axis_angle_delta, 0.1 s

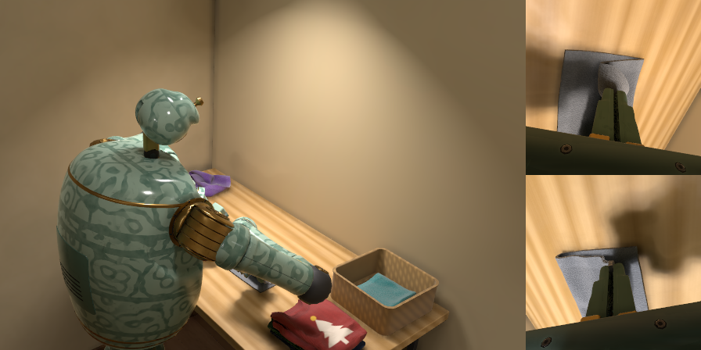R 399 -68 44, 42 2 -91, -91 -2 -42, 3. L 417 156 64, 53 0 -85, 85 1 53, 2. Base. Camera -548 -1109 1041, 60 68 -42, 76 -64 6

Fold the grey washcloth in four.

right position: 0.0 0.0 0.0; rotation: -0.13 -0.98 0.11 0.1; gripper: 2.5
left position: 0.0 0.0 0.0; rotation: 0.45 -0.89 -0.09 0.1; gripper: 2.7
base: 0.0 0.0 0.0
